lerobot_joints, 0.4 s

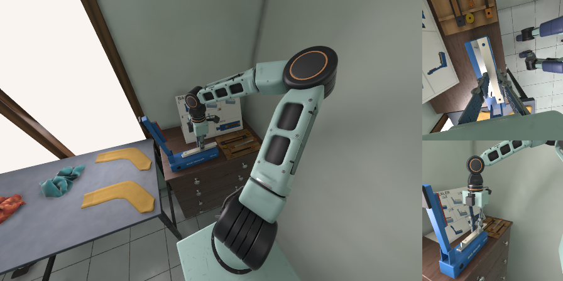R joints -117 -48 -105 115 -55 62 -51, 458 -58 135, 1 -1 -100, -100 2 -1, 21. Torso joints 369. Base. Camera -7 101 686, 63 -30 -72, -43 -90 0
{"j1.pos": -117.2, "j2.pos": -48.0, "j3.pos": -105.2, "j4.pos": 115.1, "j5.pos": -54.5, "j6.pos": 62.4, "j7.pos": -51.1, "grip.pos": 15, "t1.pos": 369.1, "forward.pos": 0.0, "left.pos": 0.0, "turn_left.pos": 0.0}

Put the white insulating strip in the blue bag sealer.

{"j1.pos": -118.8, "j2.pos": -49.0, "j3.pos": -106.3, "j4.pos": 113.1, "j5.pos": -54.9, "j6.pos": 63.0, "j7.pos": -51.4, "grip.pos": 8, "t1.pos": 369.1, "forward.pos": -0.2, "left.pos": 0.2, "turn_left.pos": 0.0}
